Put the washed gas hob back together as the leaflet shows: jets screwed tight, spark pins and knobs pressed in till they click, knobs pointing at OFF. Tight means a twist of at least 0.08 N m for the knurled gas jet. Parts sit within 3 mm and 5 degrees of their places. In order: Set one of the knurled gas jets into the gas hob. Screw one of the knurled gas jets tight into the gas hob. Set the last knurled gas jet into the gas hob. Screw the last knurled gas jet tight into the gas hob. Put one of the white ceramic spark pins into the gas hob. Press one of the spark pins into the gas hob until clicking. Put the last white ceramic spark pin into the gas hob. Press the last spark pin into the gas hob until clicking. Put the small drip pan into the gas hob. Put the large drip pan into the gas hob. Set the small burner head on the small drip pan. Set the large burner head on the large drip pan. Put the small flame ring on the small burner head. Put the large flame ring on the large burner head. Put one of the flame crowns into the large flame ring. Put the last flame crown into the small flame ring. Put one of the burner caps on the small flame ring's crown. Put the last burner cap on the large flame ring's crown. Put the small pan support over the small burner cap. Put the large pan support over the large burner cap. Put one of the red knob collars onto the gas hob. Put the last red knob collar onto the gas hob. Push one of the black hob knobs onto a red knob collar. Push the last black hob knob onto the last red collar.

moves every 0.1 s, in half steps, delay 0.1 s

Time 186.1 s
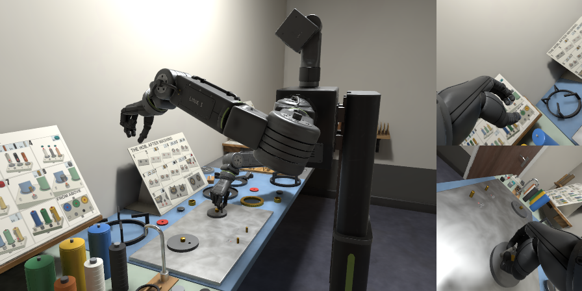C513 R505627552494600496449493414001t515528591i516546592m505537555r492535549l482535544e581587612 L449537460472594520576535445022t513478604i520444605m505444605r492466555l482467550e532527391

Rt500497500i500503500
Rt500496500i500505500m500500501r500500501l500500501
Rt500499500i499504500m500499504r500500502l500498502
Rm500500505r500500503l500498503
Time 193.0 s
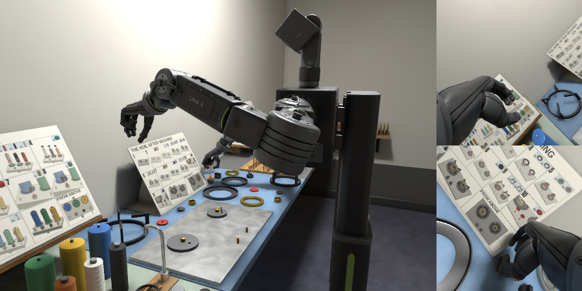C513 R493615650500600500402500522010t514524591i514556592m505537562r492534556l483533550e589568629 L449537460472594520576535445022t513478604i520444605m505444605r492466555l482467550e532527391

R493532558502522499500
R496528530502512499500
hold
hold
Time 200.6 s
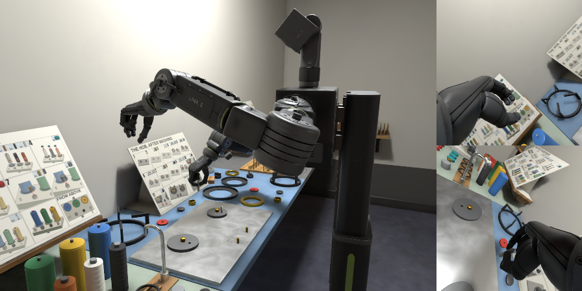C513 R482601539494600502413496451000t515529590i516545592m505537555r491535549l482534545e549576609 L449537460472594520576535445022t513478604i520444605m505444605r492466555l482467550e532527391

R492510367499472504500
R492510367499472504500
R494510370499470502500e434486422
R494514376499466502500e436476429
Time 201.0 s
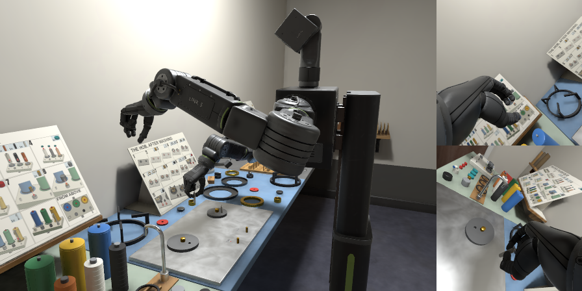C513 R480604515492600501423495436000t515529590i516545592m505537555r491535549l482534545e538577594 L449537460472594520576535445022t513478604i520444605m505444605r492466555l482467550e532527391

R494522384499466504500e448480430
R494548399497476503500
R496570416498488501500
R500582448
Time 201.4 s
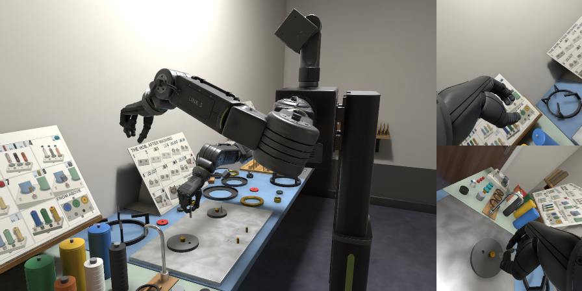C513 R479611496491600500434494425000t515529590i516545592m505537555r491535549l482534545e531576581 L449537460472594520576535445022t513478604i520444605m505444605r492466555l482467550e532527391

R500574475
R502550494
R501524502
R503506503499500502500
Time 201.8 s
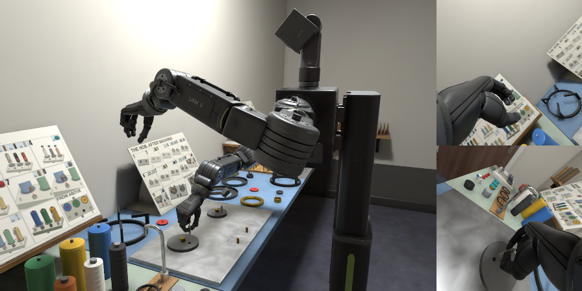C513 R479621493491600499435494424000t515529590i516545592m505537555r491535549l482534545e533579577 L449537460472594520576535445022t513478604i520444605m505444605r492466555l482467550e532527391

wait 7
R501498502
hold
hold
R501502502
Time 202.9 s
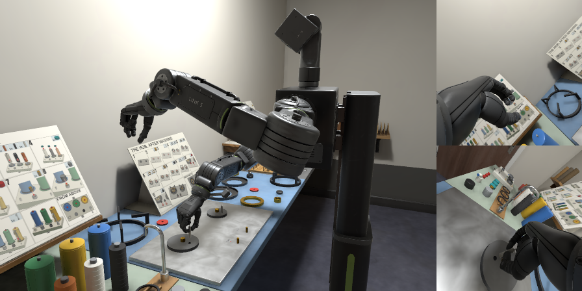C513 R479621493491600499435493424000t515529590i516545592m505537555r491535549l482534545e534580577 L449537460472594520576535445022t513478604i520444605m505444605r492466555l482467550e532527391

R501506502
R502510501
R502510501
R504510501
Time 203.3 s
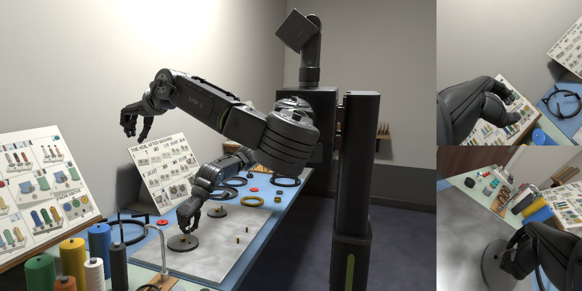C513 R478623493491600499435493424000t515529590i516545592m505537555r491535549l482534545e534580577 L449537460472594520576535445022t513478604i520444605m505444605r492466555l482467550e532527391

R503512503
R501512502
R501510502
R502508501
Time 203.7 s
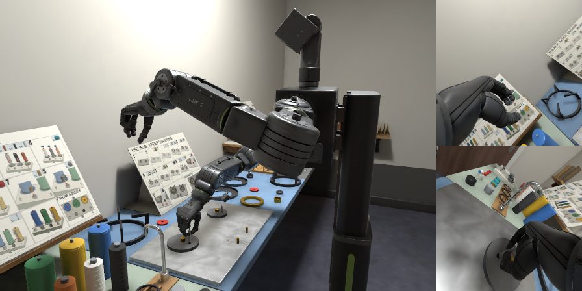C513 R478625493491600499435493424000t515529590i516545592m505537555r491535549l482534545e534581577 L449537460472594520576535445022t513478604i520444605m505444605r492466555l482467550e532527391

R502508501
R502506501
R502506501
R502506501
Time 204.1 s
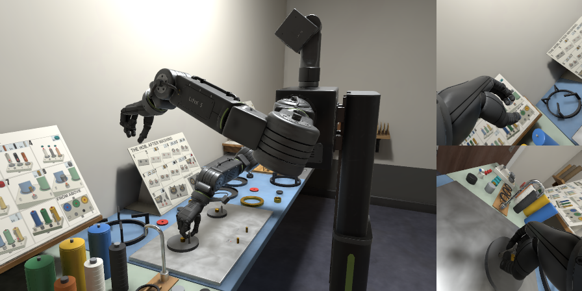C513 R478627493491600499435493424000t515529590i516545592m505537555r491535549l482534545e535581576 L449537460472594520576535445022t513478604i520444605m505444605r492466555l482467550e532527391

R502506501t501503499
R501506502t501502499m500500501
Rr500500501l500500501
R502498501
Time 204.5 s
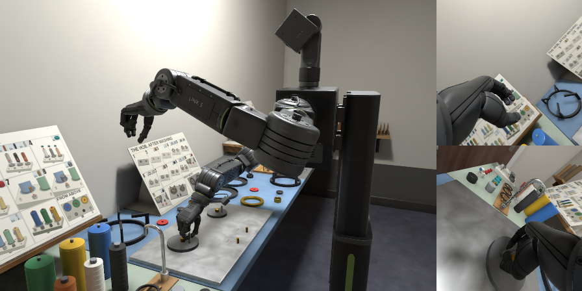C513 R478628493491600499435493424000t516529590i516545592m505537556r491535549l482534545e535582576 L449537460472594520576535445022t513478604i520444605m505444605r492466555l482467550e532527391

Rt500503499
hold
hold
hold
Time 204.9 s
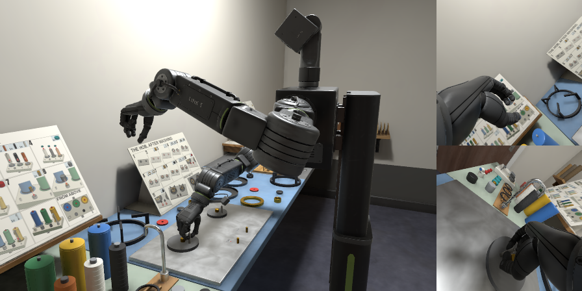C513 R478627493491600499435493424000t515529590i516545592m505537556r491535550l482534546e535582576 L449537460472594520576535445022t513478604i520444605m505444605r492466555l482467550e532527391

hold
R503498503
R503500503
R503502503r500500499l501500499
hold
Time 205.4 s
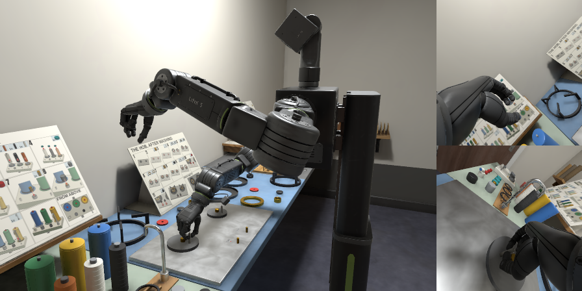C513 R478627493491600499435493424000t515529590i516545592m505537556r492535550l482534545e535582576 L449537460472594520576535445022t513478604i520444605m505444605r492466555l482467550e532527391

Ri500496498
R502498501t500504499m500500499
hold
hold
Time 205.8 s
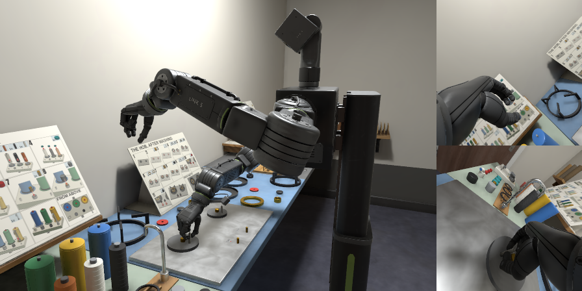C513 R478627493491600499435493424000t515529590i516545592m505537556r492535550l482534545e535582576 L449537460472594520576535445022t513478604i520444605m505444605r492466555l482467550e532527391

Rr500501499
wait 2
Rt500502499i500498499
Rt500499500i500499500r500499500
Ri500501500
Rt500498500i500502500
Rt500498500i500503500
Rt500497500i499503500
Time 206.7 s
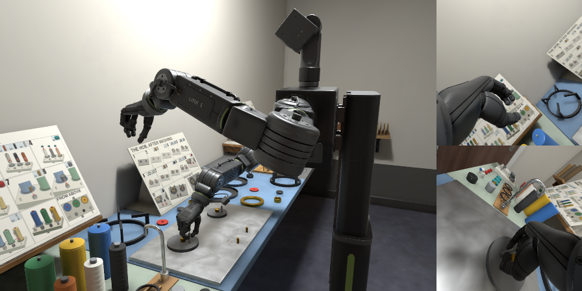C513 R478627493491600499435493424002t515527590i516547592m505537555r492535549l482534545e535582576 L449537460472594520576535445022t513478604i520444605m505444605r492466555l482467550e532527391

Rt500497500i499506500m500500502r500500501l500500501
Rt500499500m500500504r500499504l500499503
Rt500501500m500500505
Rm500500504r500500504l500499503
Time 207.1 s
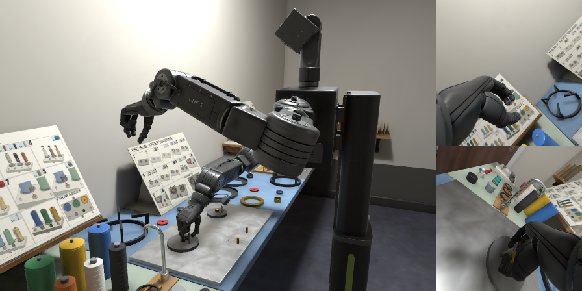C513 R478627493491600499435493424007t515525590i515552592m505537558r492534551l482533546e535582576 L449537460472594520576535445022t513478604i520444605m505444605r492466555l482467550e532527391

Rm500500502r500500502
Rm500500502r500500502
Rl500500501
Rl500500501
R501490502
R501476502m500500501
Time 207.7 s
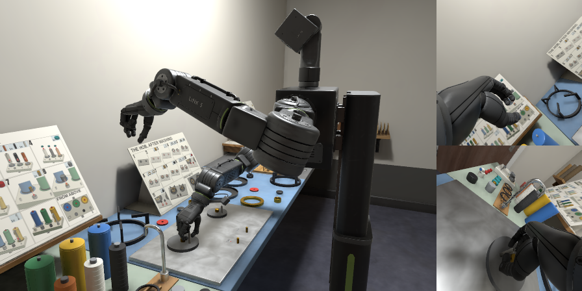C513 R478627493491600499435493424006t515526590i515553592m505536562r492534555l482533549e535582576 L449537460472594520576535445022t513478604i520444605m505444605r492466555l482467550e532527391

R505466503l501500501
R509464506
R512472509
R517484515
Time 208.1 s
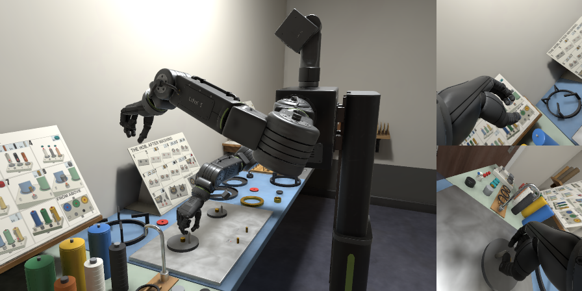C513 R479622494491600499435493424006t515526590i515553592m505536562r492534555l482533550e534581577 L449537460472594520576535445022t513478604i520444605m505444605r492466555l482467550e532527391

R517494515
hold
hold
hold
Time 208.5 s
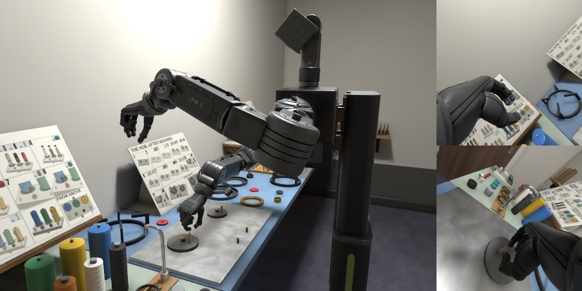C513 R481621496491600499435493424006t515526590i515553592m505536562r492534555l482533550e535581580 L449537460472594520576535445022t513478604i520444605m505444605r492466555l482467550e532527391

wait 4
R501500502
R497502503
R497506505
R499508504
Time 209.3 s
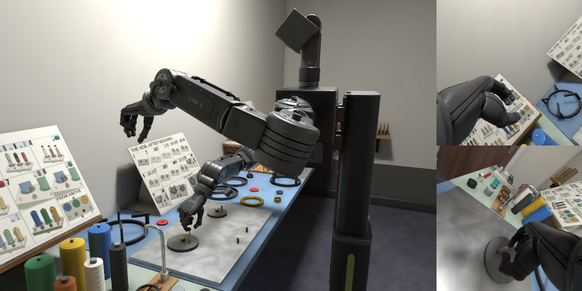C513 R480621496491600499435493424006t515526590i515553592m505536562r492534555l482533550e535581580 L449537460472594520576535445022t513478604i520444605m505444605r492466555l482467550e532527391

R503510503
R506510502
R506512502
R504514501
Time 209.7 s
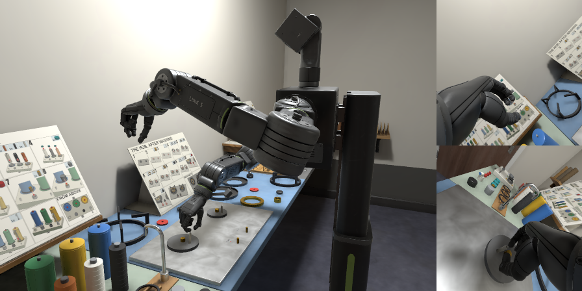C513 R481623496491600499435493424005t515526590i515551590m505536562r492534555l482533550e536581580 L449537460472594520576535445022t513478604i520444605m505444605r492466555l482467550e532527391

R502514501
R502516501i499504503
Ri499505504
R501512502i498507505
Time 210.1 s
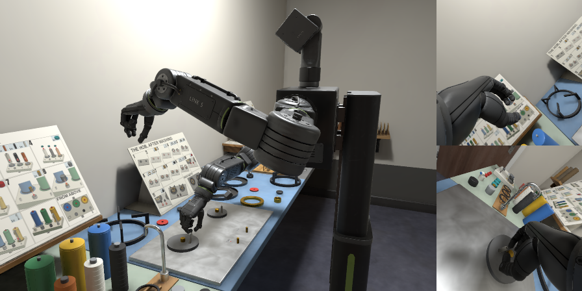C513 R481624496491600498435493424004t515526590i516549587m505536562r492534555l482533550e536582580 L449537460472594520576535445022t513478604i520444605m505444605r492466555l482467550e532527391

Ri498508507
Ri498509507
Ri498510508
Ri497512508
Ri497513509
Ri497513509
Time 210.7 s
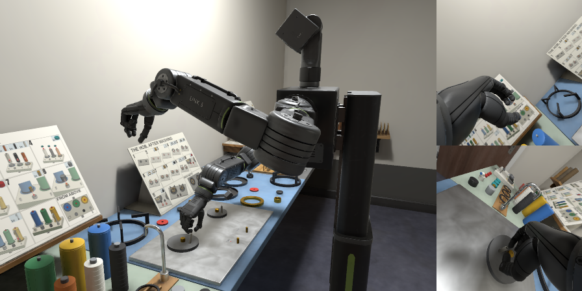C513 R481624496491600498435493424005t515526590i515551590m505536562r492534555l482533550e536582580 L449537460472594520576535445022t513478604i520444605m505444605r492466555l482467550e532527391

Ri500501500
R504494501i502494496
R504488501i502493495
R504482501i501495497
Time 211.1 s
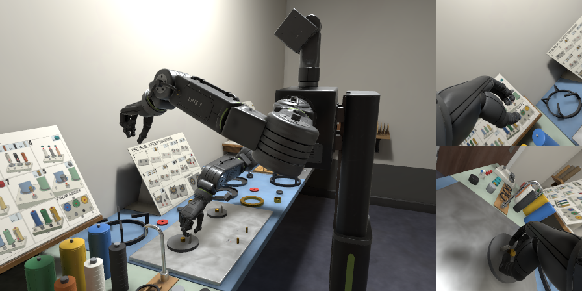C513 R481625496491600499435493424007t515526590i515555593m505536563r492534555l482533550e536582580 L449537460472594520576535445022t513478604i520444605m505444605r492466555l482467550e532527391

R501482502
R501486502
hold
R502496501
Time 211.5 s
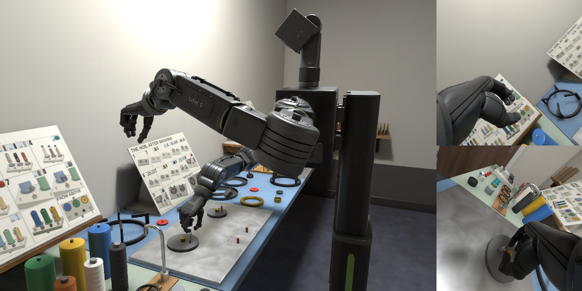C513 R481622496491600499435493424006t515526590i515553591m505536563r492534555l482533550e536581580 L449537460472594520576535445022t513478604i520444605m505444605r492466555l482467550e532527391

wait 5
R503498503
R505498505
R505500505
R503504503
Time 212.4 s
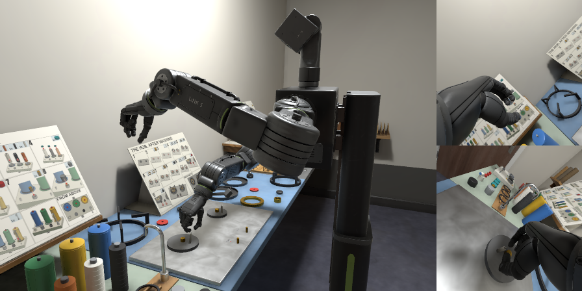C513 R481622497491600499435493424006t515526590i515553591m505536563r492534555l482533550e536581581 L449537460472594520576535445022t513478604i520444605m505444605r492466555l482467550e532527391

R502508501
R501510498
R501508498
R501508498
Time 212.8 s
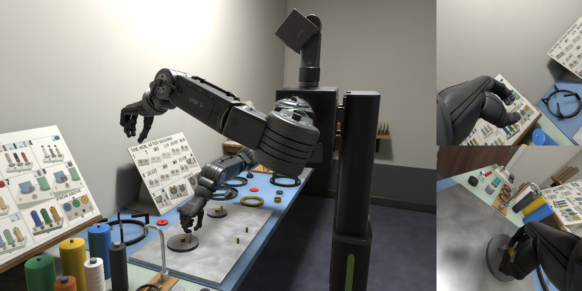C513 R481624496491600499435493424006t515526590i515553591m505536563r492534555l482533550e536582580 L449537460472594520576535445022t513478604i520444605m505444605r492466555l482467550e532527391

R502508501
R502510501
R503510503i499501502
R503510503i499502503
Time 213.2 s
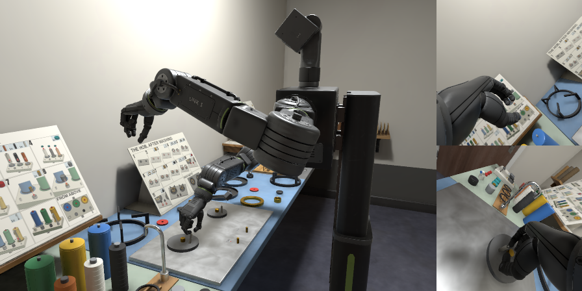C513 R480625496491600499435493424005t515526590i515551589m505536563r492534555l482533550e536582580 L449537460472594520576535445022t513478604i520444605m505444605r492466555l482467550e532527391

hold
Ri499503504
hold
Ri499504505
hold
Ri499505505
R501506502i498505505
R501500502i498506506
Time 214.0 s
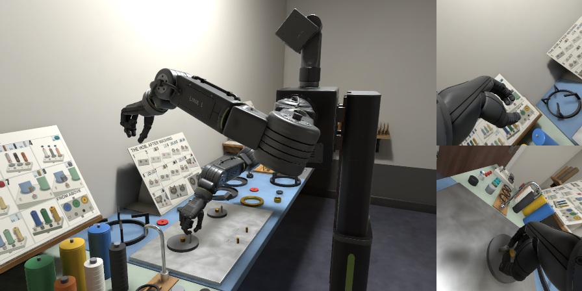C513 R481624496490600498435493424005t515526590i515551590m505536563r492534555l482533550e536582580 L449537460472594520576535445022t513478604i520444605m505444605r492466555l482467550e532527391

R501496502
R501492502i498506505
R501492502
hold
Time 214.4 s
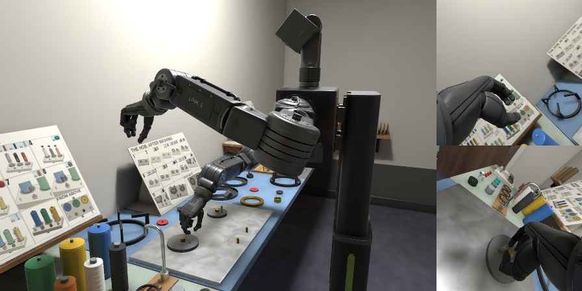C513 R480623496491600499435493424007t515526590i514556595m505536563r492534555l482533550e536582580 L449537460472594520576535445022t513478604i520444605m505444605r492466555l482467550e532527391

Ri500499499
R504496501i501496496
Ri501496496
Ri501497497
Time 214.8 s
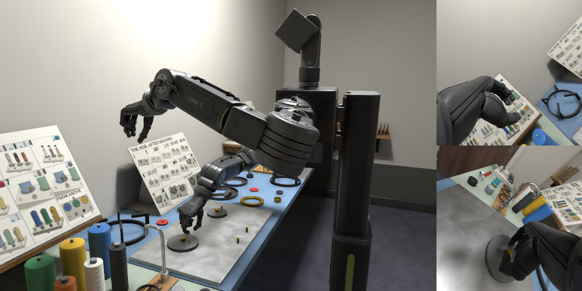C513 R481623496491600499435493424007t515526590i514555593m505536563r492534555l482533550e536582580 L449537460472594520576535445022t513478604i520444605m505444605r492466555l482467550e532527391

hold
Ri500498499
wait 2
R504498501
R506494502
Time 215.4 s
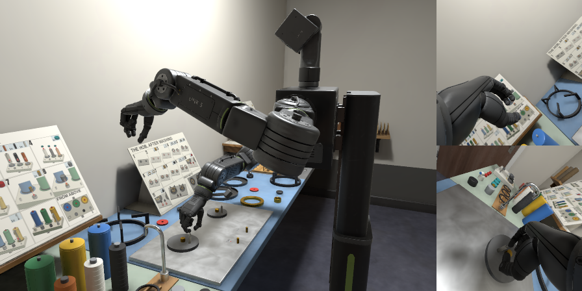C513 R481623496491600499435493424006t515526590i515553591m505536563r492534555l482533550e536581580 L449537460472594520576535445022t513478604i520444605m505444605r492466555l482467550e532527391

R507494504
R507498504
R503504503
R500506500
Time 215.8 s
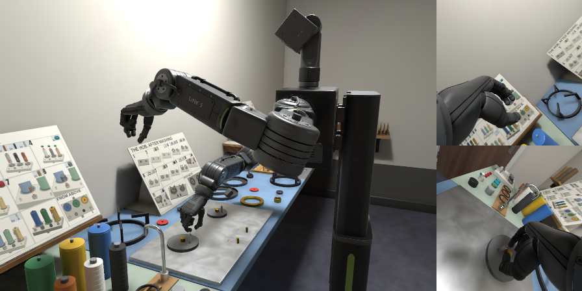C513 R481622497491600499435493424006t515526590i515553591m505536563r492534555l482533550e536582581 L449537460472594520576535445022t513478604i520444605m505444605r492466555l482467550e532527391

R498508499
R499508498
R500510500
R500512500i500501501
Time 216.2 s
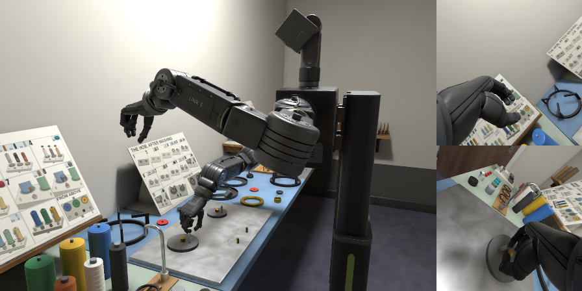C513 R481623496491600499435493424005t515526590i515552590m505536563r492534555l482533550e536582580 L449537460472594520576535445022t513478604i520444605m505444605r492466555l482467550e532527391

R501514502i499502502
R501514502i499503503
R501514502i499504504
hold
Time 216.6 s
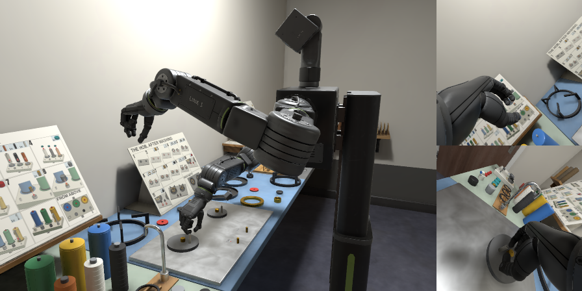C513 R480624496490600498435492424005t515526590i515551589m505536563r492534555l482533550e536582580 L449537460472594520576535445022t513478604i520444605m505444605r492466555l482467550e532527391

Ri499505505
Ri499506506
Ri498506506
R503512503i498507506
Ri498507507
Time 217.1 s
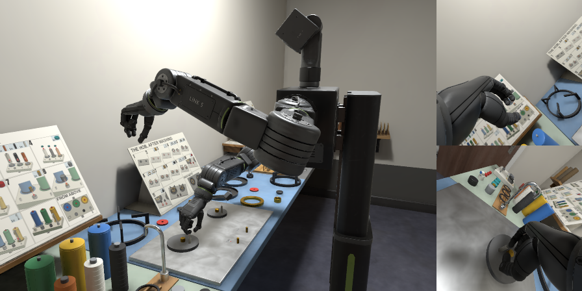C513 R480624496490599498435492424005t515526590i515551589m505536563r492534555l482533550e537582580 L449537460472594520576535445022t513478604i520444605m505444605r492466555l482467550e532527391

Ri498508507
R503502503
R501482502
R500462500i498508505
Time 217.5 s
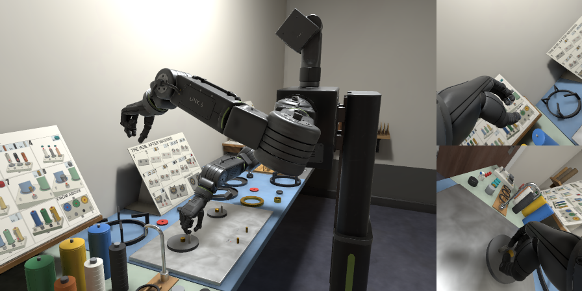C513 R481623496490600498435492424006t515526590i515553592m505536563r492534555l482533550e536582580 L449537460472594520576535445022t513478604i520444605m505444605r492466555l482467550e532527391

R500448500i499505503e480478505
R502452499i501497498
R506472502i501494496
hold
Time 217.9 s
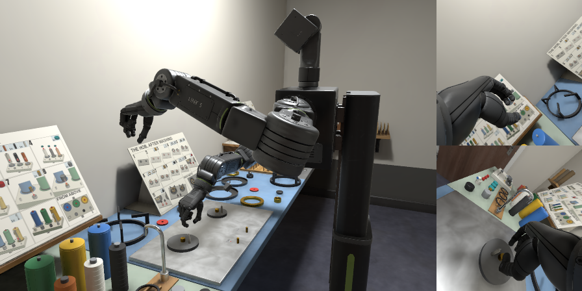C513 R480616496491600499435493424008t515526590i514556594m505536563r492534555l482533550e534579581 L449537460472594520576535445022t513478604i520444605m505444605r492466555l482467550e532527391

Ri501497497
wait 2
Rt500499501i500501502
Rt500493507i499508509m499501509
Rt500481514i500522514m498512529
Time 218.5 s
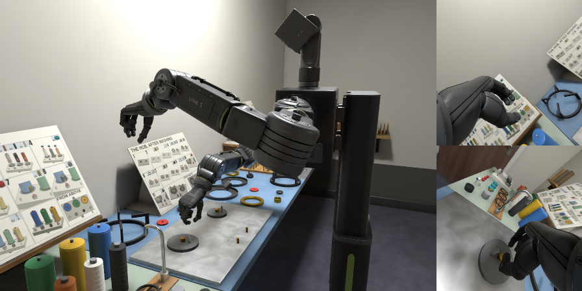C513 R480616496491600499435493424007t515526591i515554593m505536563r492534555l482533550e534579581 L449537460472594520576535445022t513478604i520444605m505444605r492466555l482467550e532527391

Rt499472512i502530510m499531539
Rt499471506i505526503m500549532
Rt498481500i505514499m501538515
R502498501m501523502
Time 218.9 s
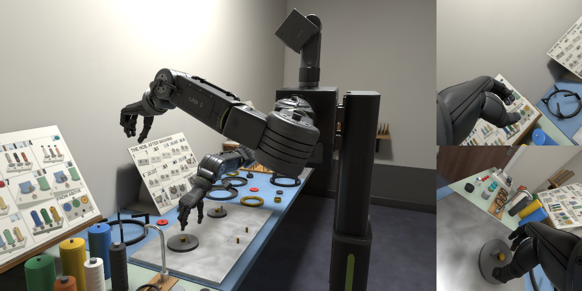C513 R480616496491600499435493424072t514495605i517586605m504573605r492534555l482533550e534579581 L449537460472594520576535445022t513478604i520444605m505444605r492466555l482467550e532527391

Rt499497499i502502500m501510499
hold
hold
Rt500499500
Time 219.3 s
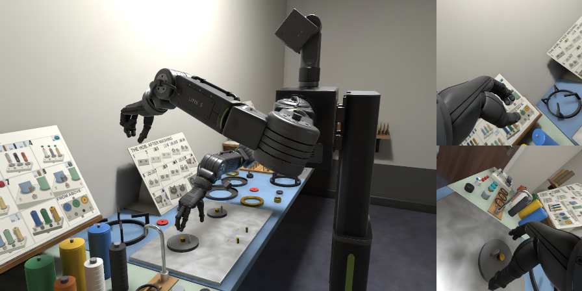C513 R480615496491600499435493424081t513490603i520588605m505589605r492534555l482533550e534579581 L449537460472594520576535445022t513478604i520444605m505444605r492466555l482467550e532527391

Rm500501500
hold
R503494503t500508501i500496500m500496500
R504472516t500512501i500491500m500490500
R507452535t500512501i500489500m500488500
R514454572503504497500t500512500m500488500
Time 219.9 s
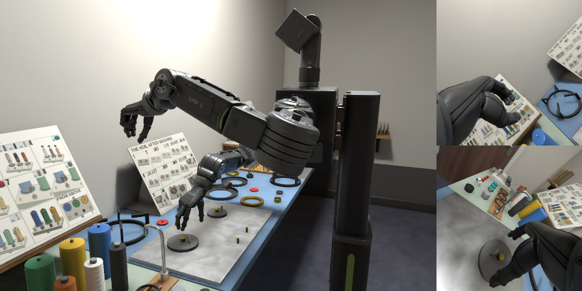C513 R481613497491600499435493424071t513498604i520580606m505583605r492534555l482533550e533578584 L449537460472594520576535445022t513478604i520444605m505444605r492466555l482467550e532527391

R519466605506508493500t500513500i500492499m500488500
R524480627507510489500t500513500i500488500m500488500
R524484635507510489500t500513500i500487500m500488500
R524486635507508489500t500511500i500488500m500488500
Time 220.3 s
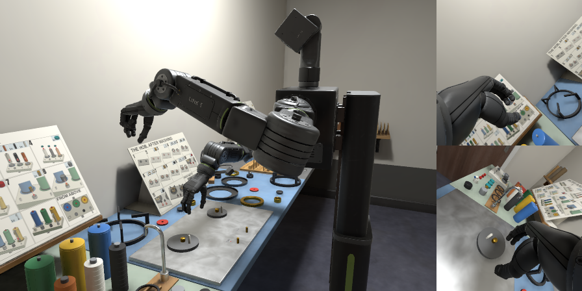C513 R484607515494600502431498427043t513513605i520568605m505568605r492534555l482533550e539575599 L449537460472594520576535445022t513478604i520444605m505444605r492466555l482467550e532527391

R524486635506508491500t500510500i500488500m500488500e550466597
R524488635506508491500t500510500i500488500m500488500e554462591
R525490635507510489500t500503499i500498499m500498499e559460587
R525490635507510489500t501515495i499492498m500493497r500500498l500500498e563458579
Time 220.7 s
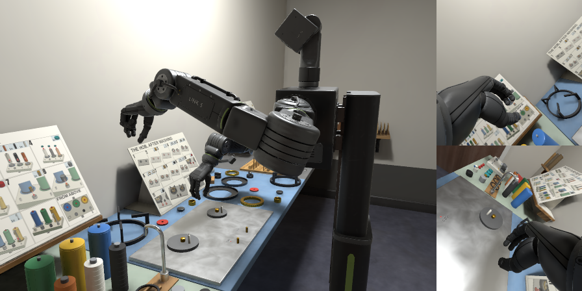C513 R488605539500600506428504431016t513525605i520553605m505553605r492534555l482533550e549569616 L449537460472594520576535445022t513478604i520444605m505444605r492466555l482467550e532527391

R524490635507510489500t500502500i500498500m500498500r500500501l499500500
R524494635506508491500t500506498i499496499m500496499r499500500l500500499
R524496635506508491500t502514494i499492497m499492497r500500499l500500499
R524498635506508491500t500499500i500500501m500500501r500500501l500500501
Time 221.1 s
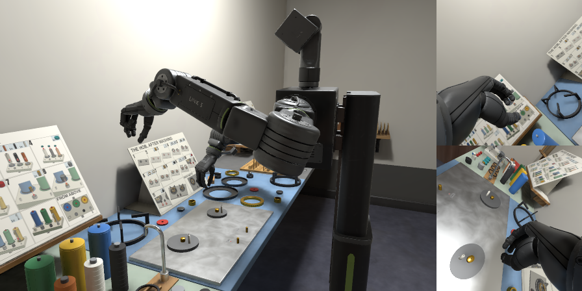C513 R492604563506599509424510435005t513532603i519550604m505550604r491534555l482533549e562561628 L449537460472594520576535445022t513478604i520444605m505444605r492466555l482467550e532527391

R524500635507510489500t501507498i500496499m500496499r500500499l500500499
R524502635505510489500t499490504i501504502m501504503r500500501l500500501
R524504635505510489500
R524504635505508491500
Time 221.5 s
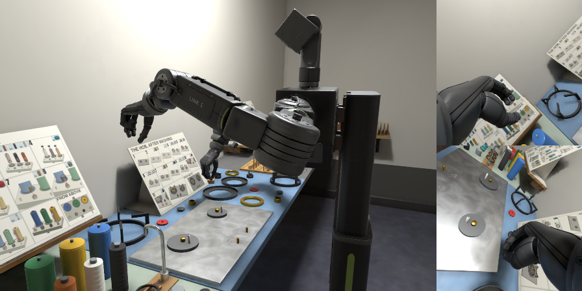C513 R496604587512599512422517440001t513534602i520548604m505548604r492534555l482533549e574554635 L449537460472594520576535445022t513478604i520444605m505444605r492466555l482467550e532527391

R524506635506508491500
R524510633506508491500m500501500
R524510633506510491500
R524512633505510491500
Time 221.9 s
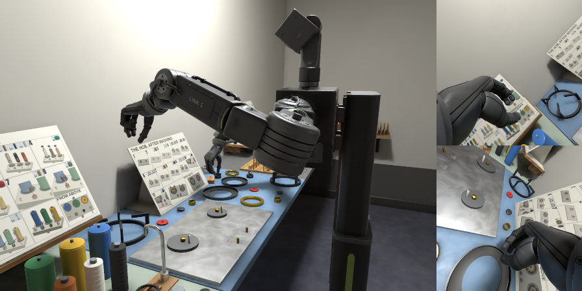C513 R500605608518597514420522444010t513528604i520551605m506550605r492534555l482533550e580550638 L449537460472594520576535445022t513478604i520444605m505444605r492466555l482467550e532527391

R524512633505510489500
R523514630505508489500e505486503
R523520629507508489500
R520540617506508491500
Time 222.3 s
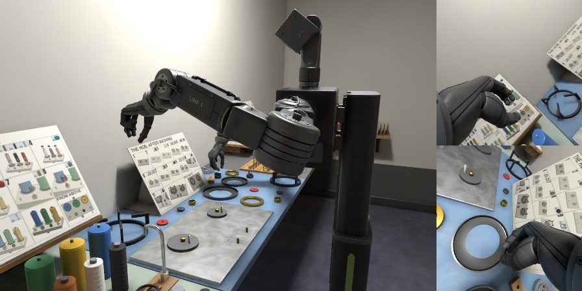C513 R505608635525596515419530450010t513528604i520551605m506551605r492534555l482533550e584547639 L449537460472594520576535445022t513478604i520444605m505444605r492466555l482467550e532527391

R519562598506506493500
R512574563
R506570531
R502546507
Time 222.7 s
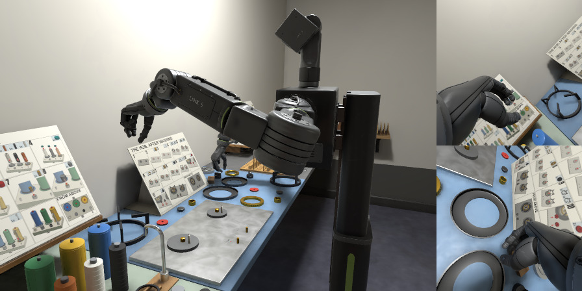C513 R507618651530594516418533453010t513528604i520551605m506551605r492534555l482533550e580551637 L449537460472594520576535445022t513478604i520444605m505444605r492466555l482467550e532527391

R502522499
hold
hold
hold
